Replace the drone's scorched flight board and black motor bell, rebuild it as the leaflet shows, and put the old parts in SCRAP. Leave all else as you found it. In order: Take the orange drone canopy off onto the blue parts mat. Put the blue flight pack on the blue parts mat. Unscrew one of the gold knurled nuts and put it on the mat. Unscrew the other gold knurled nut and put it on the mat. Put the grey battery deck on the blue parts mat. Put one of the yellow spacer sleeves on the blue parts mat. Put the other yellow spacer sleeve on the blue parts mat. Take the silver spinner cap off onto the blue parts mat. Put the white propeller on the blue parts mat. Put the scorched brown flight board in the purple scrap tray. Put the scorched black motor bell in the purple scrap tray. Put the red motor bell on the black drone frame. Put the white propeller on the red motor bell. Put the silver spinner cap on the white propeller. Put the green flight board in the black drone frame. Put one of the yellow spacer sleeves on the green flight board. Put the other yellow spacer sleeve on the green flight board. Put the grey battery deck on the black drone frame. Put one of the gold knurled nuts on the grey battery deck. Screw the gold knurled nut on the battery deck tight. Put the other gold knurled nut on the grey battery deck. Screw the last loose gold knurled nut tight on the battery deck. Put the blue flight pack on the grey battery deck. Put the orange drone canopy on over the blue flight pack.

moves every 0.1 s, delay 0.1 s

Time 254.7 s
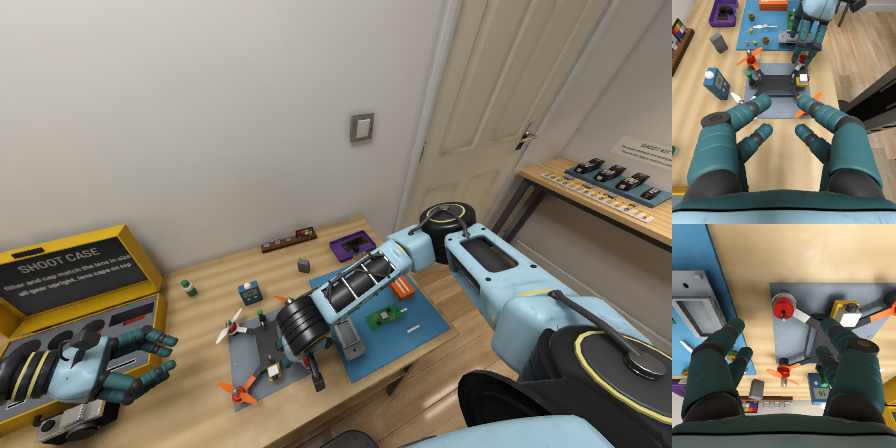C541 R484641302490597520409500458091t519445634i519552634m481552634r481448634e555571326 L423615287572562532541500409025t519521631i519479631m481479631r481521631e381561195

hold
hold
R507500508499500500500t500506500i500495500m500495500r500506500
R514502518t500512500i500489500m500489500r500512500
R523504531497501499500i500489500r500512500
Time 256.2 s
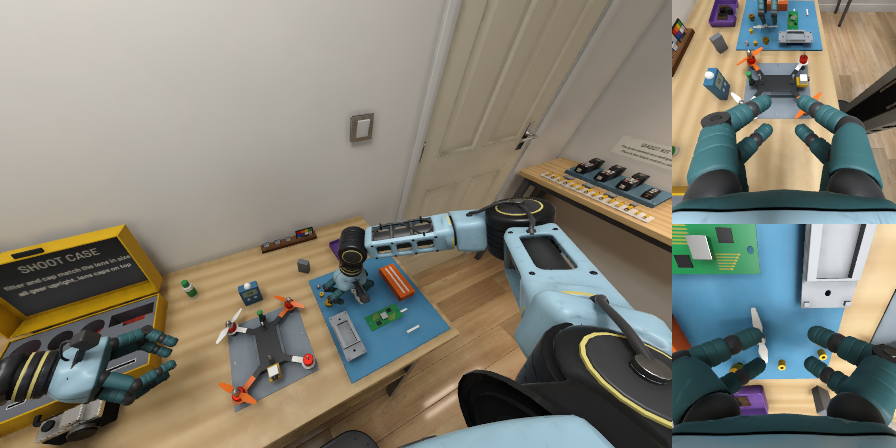C542 R513649342498600502409499459038t519474611i519528613m481528613r481474612e582564321 L423615287572562532541500409025t519521631i519479631m481479631r481521631e381561195

R511514514t500502499i500497498m500498498r500502499
R505510505i500497500m500498499r500502500
R502505501500500500500t500502499i500498498m500497498r500503498
Rt500504497i500493496m500493496r500507496
Rt500501500i500499500m500499500r500501500
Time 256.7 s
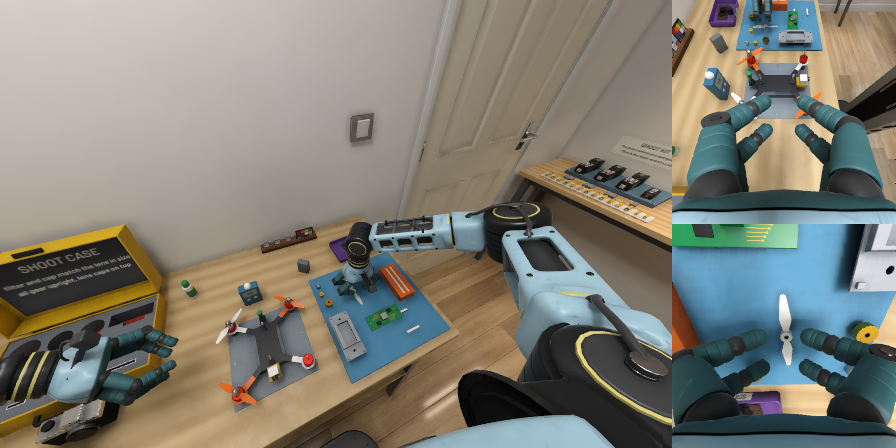C542 R518654349500600500409500459027t519478609i519522609m481523609r481478609e581566321 L423615287572562532541500409025t519521631i519479631m481479631r481521631e381561195

hold
Rm500502502
hold
R500499499
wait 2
R499503499500498500500
R498507499501495500500
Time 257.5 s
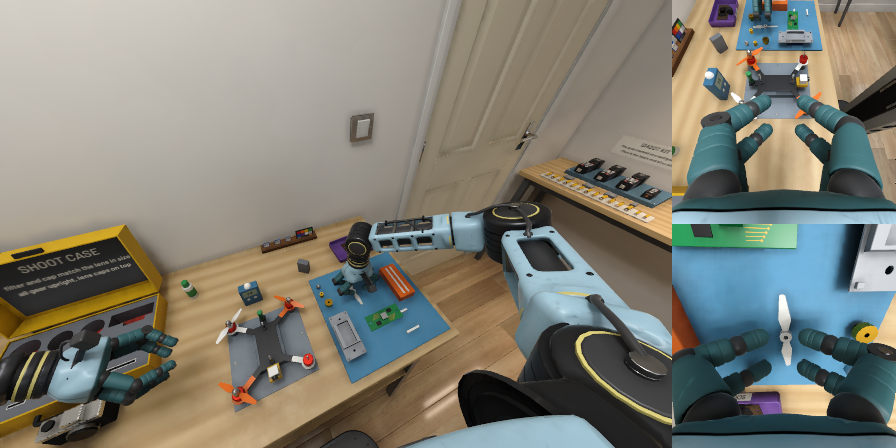C542 R518654349500600500409500459025t519479609i519520609m481521609r481479609e581566321 L423615287572562532541500409025t519521631i519479631m481479631r481521631e381561195

R498514500501494500500e491503503
R499519500501495500500
R500520500500497500500
R500517499
R501510499
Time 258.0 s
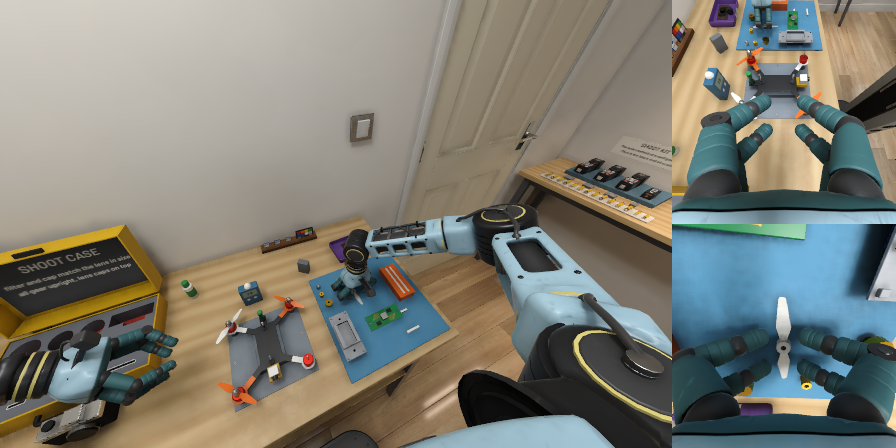C542 R517661349500600500412500453025t519479609i519520609m481521609r481479609e578568322 L423615287572562532541500409025t519521631i519479631m481479631r481521631e381561195

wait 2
Ri500501500
hold
Rt500505500i500495500m500495500r500505500
Ri500495500
Rt500505500m500495500r500505500
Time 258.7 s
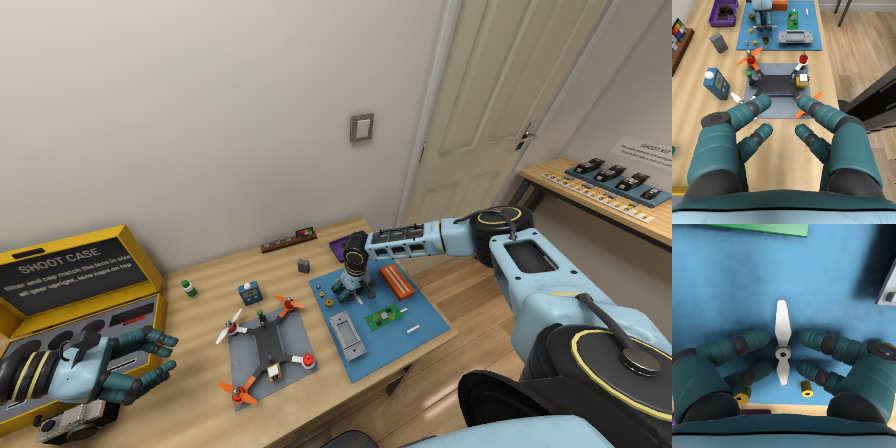C541 R517663349500600500412500453021t519482609i519519609m481519609r481481609e577569322 L423615287572562532541500409025t519521631i519479631m481479631r481521631e381562195

Rt500505500i500495500m500495500r500505500
Rt500505500i500495500m500495500r500505500
Rt500505500i500495500m500495500r500505500
Rt500505500i500495500m500495500r500505500
Rt499500500i500499500m500499500r500501500
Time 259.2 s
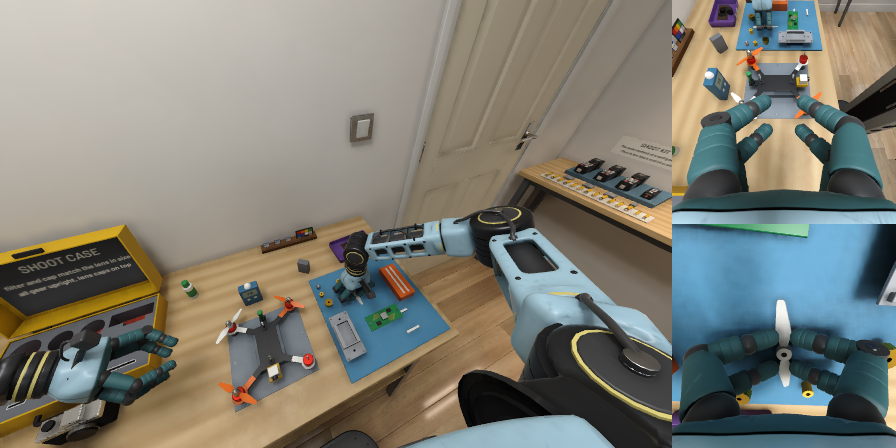C541 R517663349500600500412500453008t519489609i519513609m481513609r481488609e577569322 L423615287572562532541500409025t519521631i519479631m481479631r481521631e381562195

Rt500501499i500498498m500498498r500502498
Rt500501498i500496497m500497497r500503497
R500500500
R500493499i500497498
R499484497500502500500
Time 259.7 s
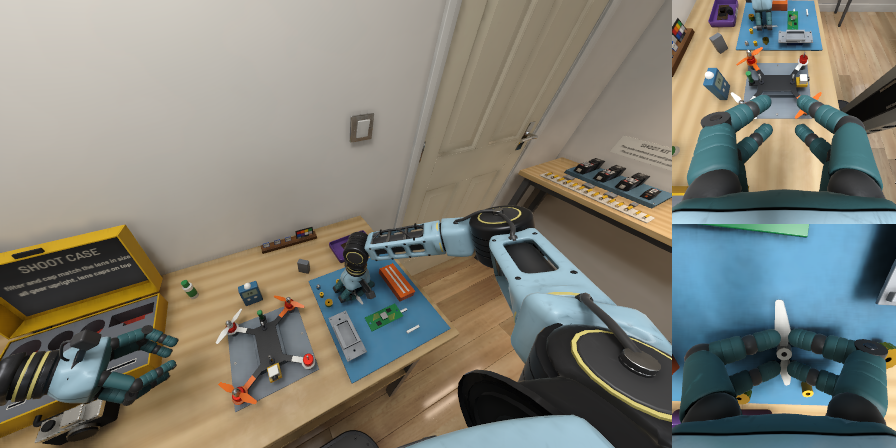C541 R517663349500600500412500453006t519489608i519511608m481511607r481489608e577569322 L423615287572562532541500409025t519521631i519479631m481479631r481521631e381562195

R494475489500505500500
R488472478500510500500
R479475465500516500500
R473479455500521500500
R469484448500525500500e485499506
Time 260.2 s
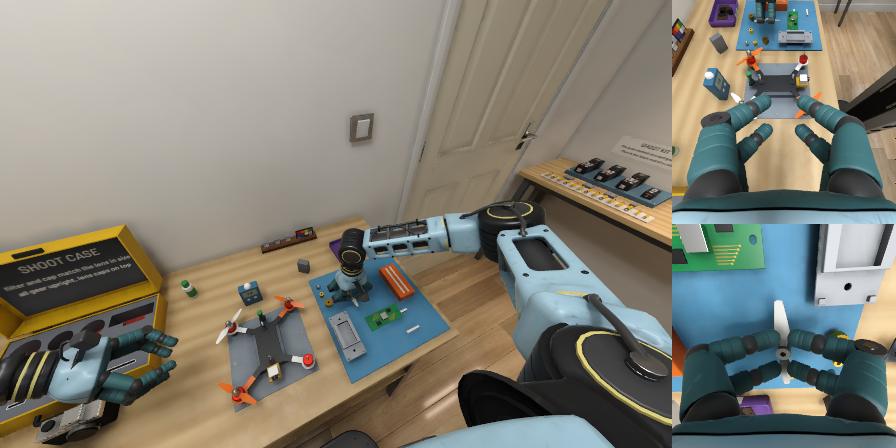C542 R512653341500600500406500466005t519489608i519511608m481511607r481490607e579566322 L423615287572562532541500409025t519521631i519479631m481479631r481521631e381561195

R468486445500527500500
R467486445499528501500
R467486445499529501500
R467486445499528501500
R468488446499526500500
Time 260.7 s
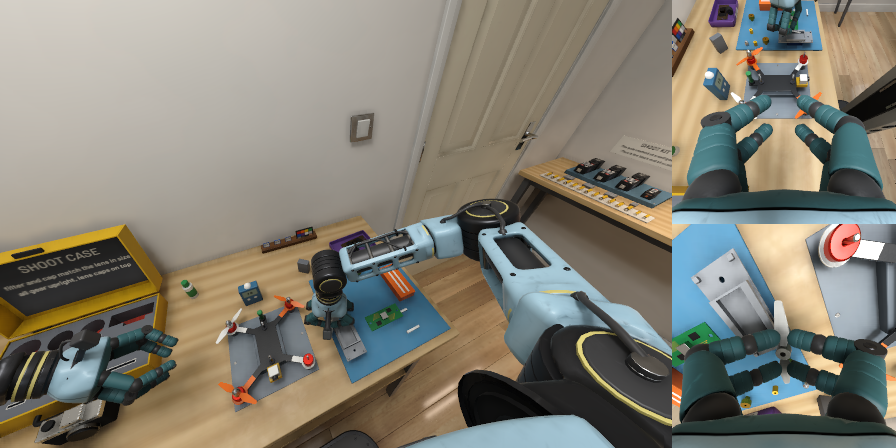C541 R497646318500600501400500507005t519489608i519511607m481511607r481490607e571567324 L423615287572562532541500409025t519521631i519479631m481479631r481521631e381561195

R472491451499521500500
R476496458499516500500
R484503471500511501500e476508499
R491508482500506501500
R497507492500503501500
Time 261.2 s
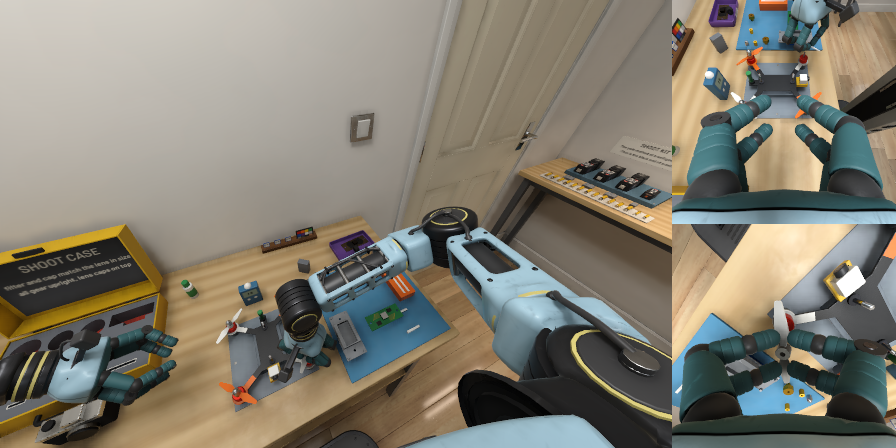C541 R486644299501600501406500533005t519489608i519511607m481510607r481490607e557573325 L423615287572562532541500409025t519521631i519479631m481479631r481521631e381562195

R500504497
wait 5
R501500500
hold
hold
R502500500
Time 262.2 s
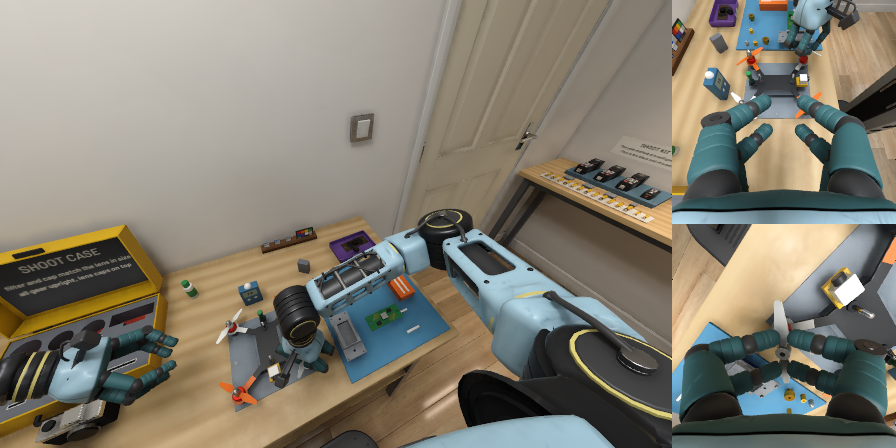C541 R486646298500600500406500535005t519489608i519511607m481510607r481490607e555574325 L423615287572562532541500409025t519521631i519479631m481479631r481521631e381562195

hold
hold
R501500499500502500500
R501501499500504500500
R501503498500505500500
R502505498500505500500
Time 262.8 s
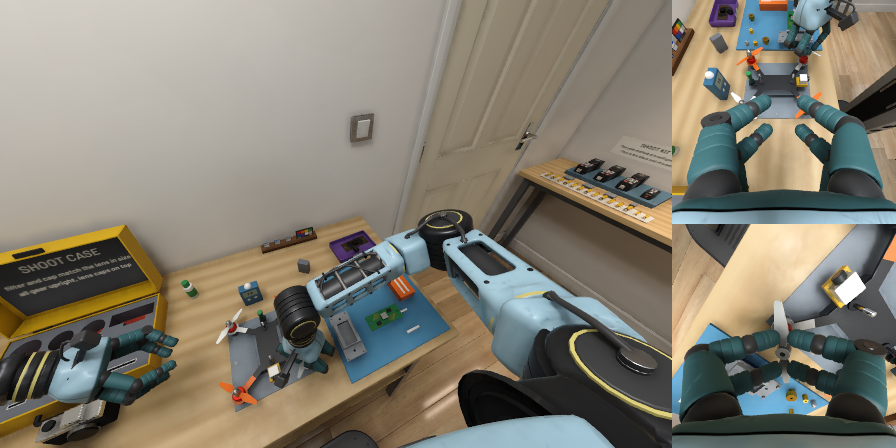C541 R486647298500600500407500537005t519489608i519511607m481510607r481490607e555574325 L423615287572562532541500409025t519521631i519479631m481479631r481521631e381562195

R502509499
R502512499
R501514499
R501514499
hold
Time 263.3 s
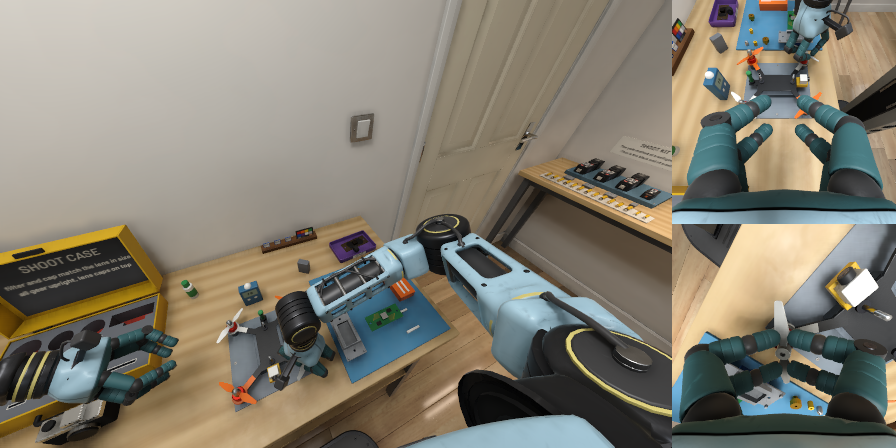C541 R486651298500600500409500541005t519489608i519511607m481511608r481491606e555576324 L423615287572562532541500409025t519521631i519479631m481479631r481521631e381562195

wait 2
R502501500
hold
Rm500498499r500501501
Rt500499500i500501500m500501500r500498502
Rt500494501i500506501m500506501r500492503
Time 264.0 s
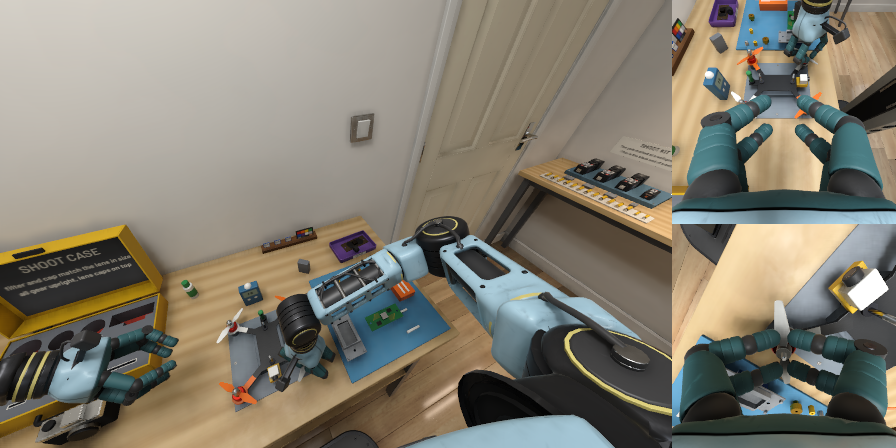C541 R486653298500600500409500541005t519489608i519511608m481511608r481491606e555577324 L423615287572562532541500409025t519521631i519479631m481479631r481521631e381562195

Rt500490501i500509501m500510501r500488503
Rt500491501i500509501m500509501r500489502
hold
hold
Rr500499500
